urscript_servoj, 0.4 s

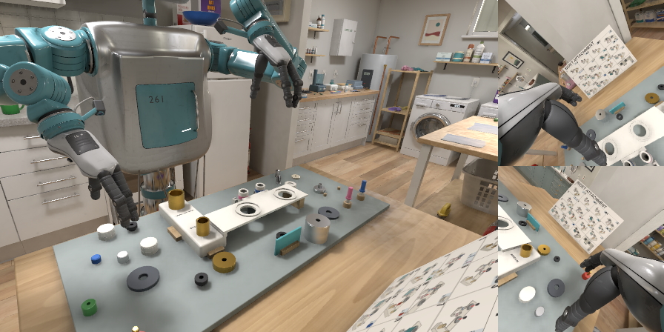R joints 61 79 -63 127 59 -57 48, 436 -304 171, -1 10 -99, 99 12 0, 96, tips 15 -12 123, 24 105 124, 6 106 125. L joints 85 18 -55 109 50 -115 67, 481 65 338, 0 0 -100, -100 0 0, 96, tips 15 12 123, 24 -105 124, 6 -106 125. Torso joints 372. Base. Camera 898 -439 436, -63 67 -39, 71 70 5
servoj([1.0608, 1.3848, -1.1080, 2.2122, 1.0287, -0.9959, 0.8394]) # right
rq_move(0) # right
set_thumb([0.015, -0.012, 0.123]) # right
set_index([0.024, 0.105, 0.124]) # right
set_middle([0.006, 0.106, 0.125]) # right
servoj([1.4810, 0.3112, -0.9539, 1.8994, 0.8643, -2.0128, 1.1736]) # left
rq_move(0) # left
set_thumb([0.015, 0.012, 0.123]) # left
set_index([0.024, -0.105, 0.124]) # left
set_middle([0.006, -0.106, 0.125]) # left
set_torso([0.372])
set_base([0.000, 0.000, 0.0000])

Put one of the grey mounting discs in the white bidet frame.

servoj([1.3242, 1.2574, -1.3853, 2.1041, 1.0094, -0.9715, 0.7620]) # right
set_index([0.023, 0.106, 0.124]) # right
servoj([1.4787, 0.3117, -0.9548, 1.8998, 0.8632, -2.0112, 1.1739]) # left
set_index([0.023, -0.106, 0.124]) # left
